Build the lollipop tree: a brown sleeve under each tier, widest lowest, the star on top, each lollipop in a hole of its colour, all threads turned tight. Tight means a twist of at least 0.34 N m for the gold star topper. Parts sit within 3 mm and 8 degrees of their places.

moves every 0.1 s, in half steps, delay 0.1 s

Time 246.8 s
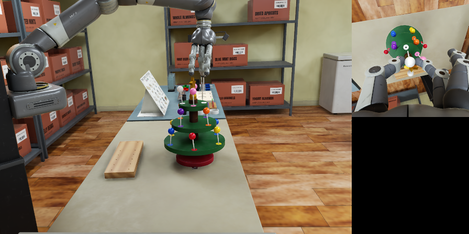C517 R529548570497599485474485405023t500475676i530600673m500521678r470600673e433471576

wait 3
R499514498503500500500
R499530498504500499500
R499540498506500498500
R499544498
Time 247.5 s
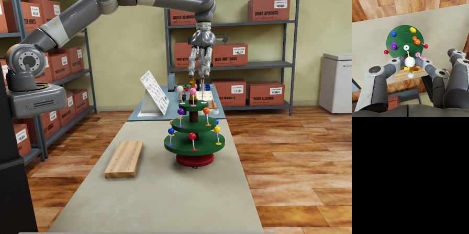C517 R529551570497599487474486404023t500475676i530600673m500521678r470600673e433471576

R499536498503500500500
R500526500
R500520500
R500516500
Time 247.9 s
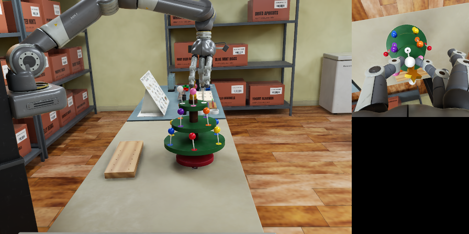C517 R528559570497599489475489404023t500475676i530600673m500521678r470600673e433472576

R500516500
R500516500
hold
R500502500
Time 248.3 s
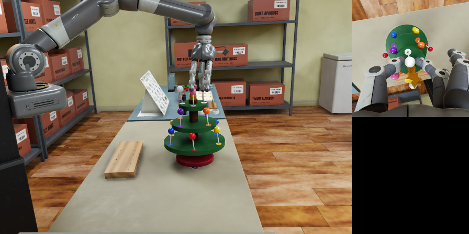C517 R528563570497599489474489404023t500475676i530600673m500521678r470600673e434474577

hold
hold
hold
hold
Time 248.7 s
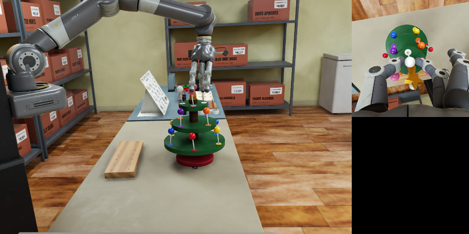C517 R529563570497599489474489404023t500475676i530600673m500521678r470600673e434474577

hold
hold
hold
hold
